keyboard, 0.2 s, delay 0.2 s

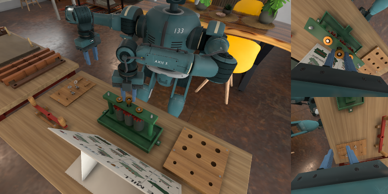R -245 448 682, 0 100 -1, -52 -1 -85, 41. L -46 467 445, 0 100 -2, 100 0 -7, 29. Base. Camera 1475, 3 72 70, 100 -5 0

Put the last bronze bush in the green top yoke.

L> f4 q5 x28
